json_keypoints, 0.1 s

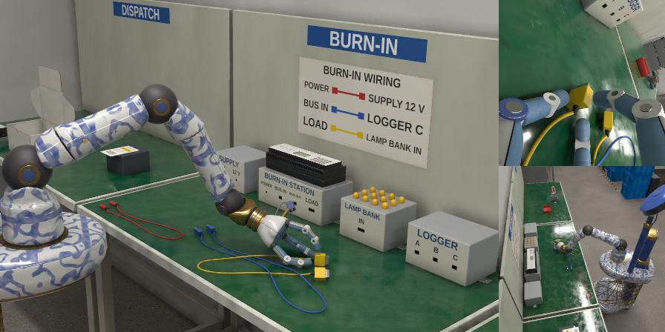R 724 -119 827, 70 -58 -42, -40 -80 45, 32, tips 0 -25 147, 20 11 146, -20 13 146. Base. Camera 128 -1620 1572, 26 92 -30, 96 -28 0
{"arm": {"points": [640.6, -49.0, 877.4, 734.6, -98.3, 815.7, 713.9, -139.6, 838.9], "thumb": [0.0, -24.6, 146.8], "index": [19.9, 11.2, 145.9], "middle": [-20.5, 12.8, 146.4]}, "base": [0.0, 0.0, 0.000]}

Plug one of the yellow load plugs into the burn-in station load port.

{"arm": {"points": [641.0, -48.5, 877.7, 735.0, -97.6, 815.7, 713.6, -139.7, 838.9], "thumb": [0.0, -25.1, 146.7], "index": [20.6, 11.6, 146.1], "middle": [-20.8, 12.7, 146.3]}, "base": [-0.2, 0.2, 0.000]}
